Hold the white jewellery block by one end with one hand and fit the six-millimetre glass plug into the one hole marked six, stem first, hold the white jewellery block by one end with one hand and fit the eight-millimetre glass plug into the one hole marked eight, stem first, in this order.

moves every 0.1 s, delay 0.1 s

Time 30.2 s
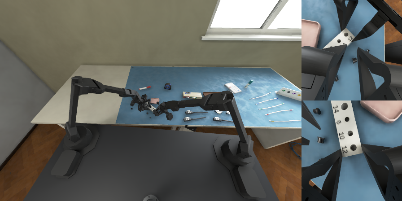C549 R512686385461586534574507567039 L500675382556582495477511403023

L503512480501517506500
L503511492
L504504499
L506498502501502499500
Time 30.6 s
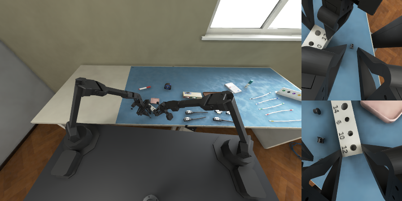C549 R512686385461586534574507567039 L499681372546587483455506411023

hold
hold
hold
L507499502501500499500
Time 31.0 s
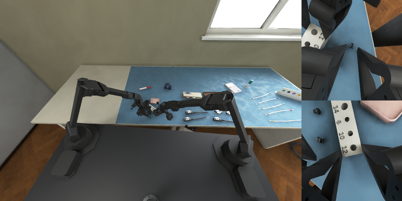C549 R512686385461586534574507567039 L499682372545588482453506412023

L509505502501500500500
L509509502501499501500
L509509502
L508506503501499500500
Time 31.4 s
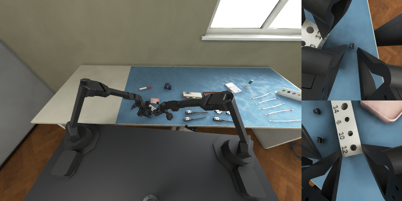C549 R512686385461586534574507567039 L499686372543588482454504412023

L508503503
L507499504
L507497503
hold
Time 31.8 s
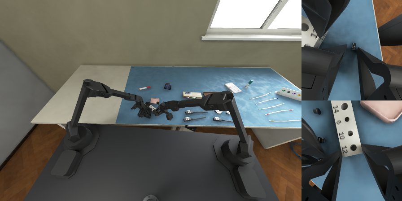C549 R512686386461586534574507567039 L499689372542589482454504411022

hold
L504500500501499499500
L501503498500498500500
L500506498
L499507497500498500500
hold
L498507497500499501478
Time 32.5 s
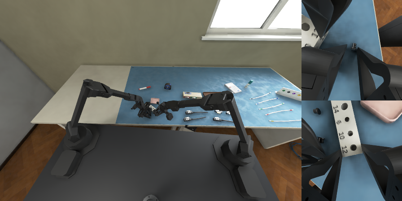C549 R512686386461586534574507567039 L500689372543589483456504410022

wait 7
L501495502502500499500
L503483507503498496500
L503473512502492495500
L503465517498485494500
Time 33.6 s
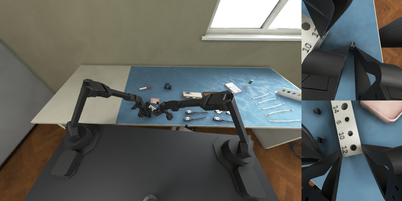C549 R512686386461586534574507567039 L499689372544588483457504410009

L502460521492474493500
L501462522486465493500
L499466522481459493500
L499470521478457493500
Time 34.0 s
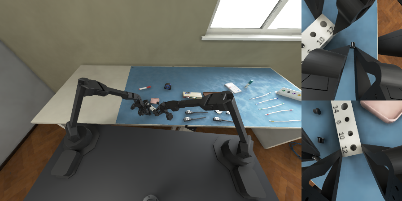C549 R512686386461586534574507567039 L499683376550586487478497402009

L498472521476456493500
L497474522475456493500
L498475523474456493500
L498476522473456493500
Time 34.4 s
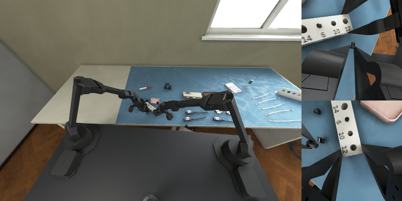C549 R512686386461586534574507567039 L497679380559580490525470408009

L498476522473457493500
L498477522473457493500
L498478522472458492500
L498478522472458491500
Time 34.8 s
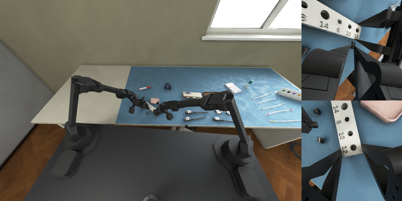C549 R512686386461586534574507567039 L496676385565575495560444443009

L498479522471458491500
L498480523471459491500
L497484522470459491500
L496488521470460491500
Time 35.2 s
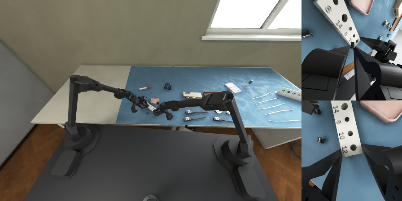C549 R512686386461586534574507567039 L494675390571571501571429497009

L495491521469460491500
L495493520468460490500
L495495521468460490500
L495497520467460489500
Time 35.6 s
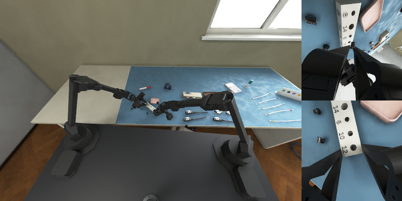C549 R512686386461586534574507567039 L493674396574566509554433551009

L495498519467461489500
L495498519467462488500
L494499518468463488500
L494500518469464488500
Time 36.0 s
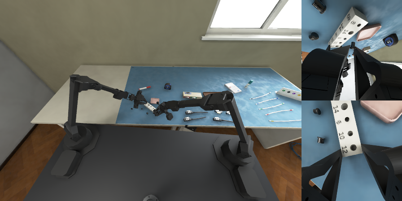C549 R512686386461586534574507567039 L492674400576563517517456588009

L495500516473468489500
L497500514478473490500
L499501512485482492500
L500502510491489495500
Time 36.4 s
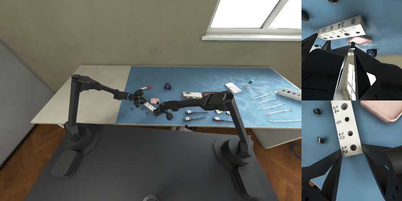C549 R512686386461585534574507567039 L490676405575561525479486597009

L501500508
hold
L503492508
hold
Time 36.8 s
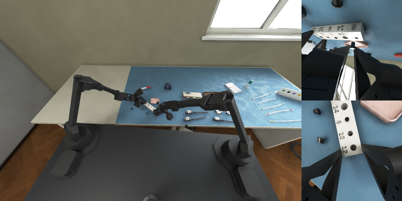C549 R512686386461585534574507567039 L490679405575561526471496596009

hold
L500497507502499494500
L497502507504499491500
L496503506504499491500
L495501505
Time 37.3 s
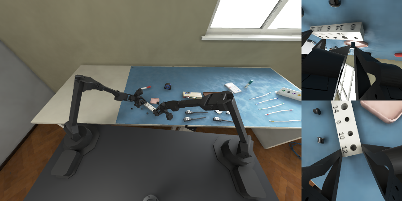C549 R512686386461585534574507567039 L490679406577559526471495596009

hold
hold
hold
hold
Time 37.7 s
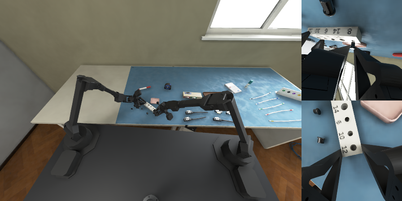C549 R512686386461585535574507567039 L489681406579555528470495595009

hold
L504493504
L508492504502500498500
hold
L509491504502501498500
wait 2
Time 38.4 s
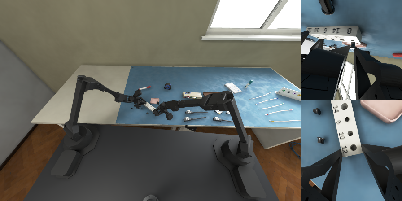C549 R512686386461585535574507567039 L489681407579555528469495595009

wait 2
L506493502
L507494502
hold
L508494502
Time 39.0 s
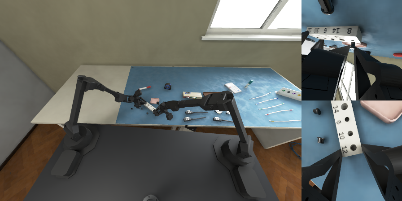C549 R512686386461585535574507567039 L489681407579555528470495595009

L506498499
L503502497501501499500
L502503496
L501505496
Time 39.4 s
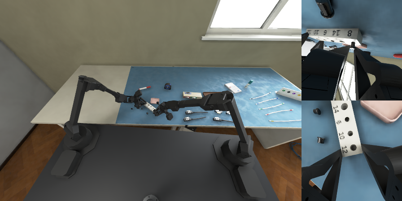C549 R512686386461585535574507567039 L490682406579555528470495595009

L501506496
hold
L500507496
hold
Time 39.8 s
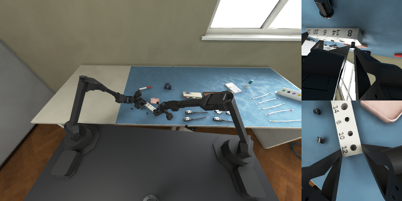C549 R512686386461585535574507567039 L490682406580553528470495595009

hold
L499507496
L498508496
L497509496
L496510496
hold
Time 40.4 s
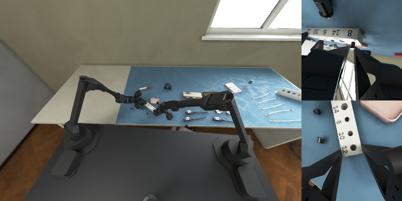C549 R512686386461586535574507567039 L490682406580552528470495595009

hold
hold
L500495499501500500500
L503481503502500498500
L502478505502500497500
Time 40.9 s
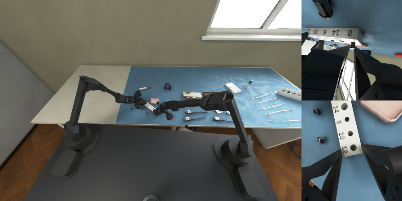C549 R512686386461585535574507567039 L490682406581552528470495595009

L500477506
L500477507
L499479508
L500481507503499497500
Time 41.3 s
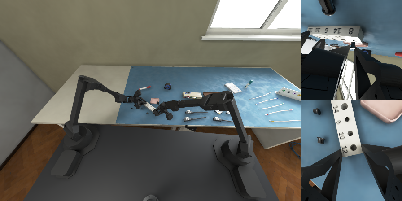C549 R512686386461585535574507567039 L490681406581552528471495595009

hold
hold
hold
L502482507
L501484507503500498500
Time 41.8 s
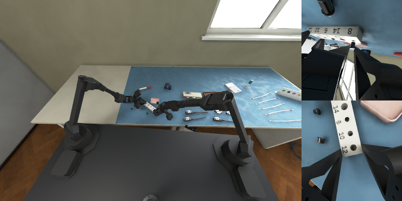C549 R512686386461585535574507567039 L489681406581552528470495595009

L500491506
L498499505502499499500
L498503504501499499500
L498506503
L498505503
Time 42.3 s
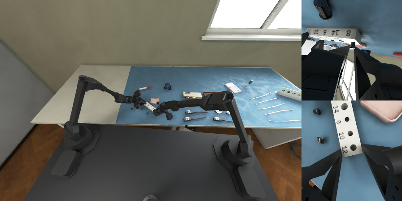C549 R512686386461585535574507567039 L489682407581552528470495595009

L498505503
L498507502
L497508502
hold
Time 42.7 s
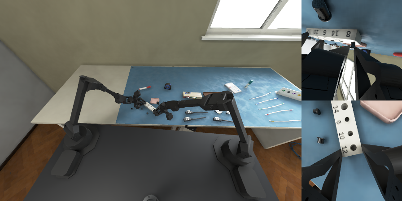C549 R512686386461585535574507567039 L489682407582550529470495595009

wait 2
L498502503500500500500
L500496504501500499500
L504489504502500498500
L507483504503500498500
L508481504
hold
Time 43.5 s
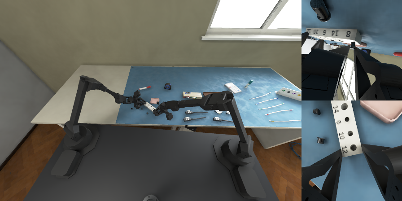C549 R512686386461585535574507567039 L489682407582549529470495595009

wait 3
L508481503
L509481503
hold
L508483502
L507491500502500498500
L505500498501500499500
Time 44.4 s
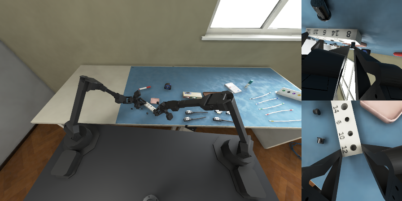C549 R512686386461585535574507567039 L489682407582550529470494595009

L504503498
L503505498501501499500
hold
hold
